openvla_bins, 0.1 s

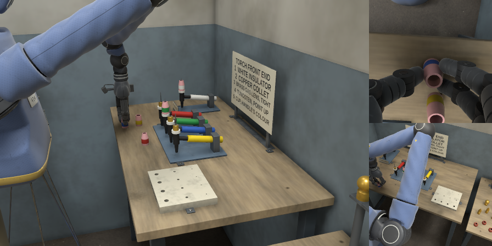R -263 -18 1585, 2 93 37, -25 -35 90, 17, tips 0 -19 176, 15 21 178, -15 19 178. Base. Camera 611, -2 -93 -37

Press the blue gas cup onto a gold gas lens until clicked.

130 121 122 128 128 128 3 128 128 128 128 127 128 128 128 128 128 128 128
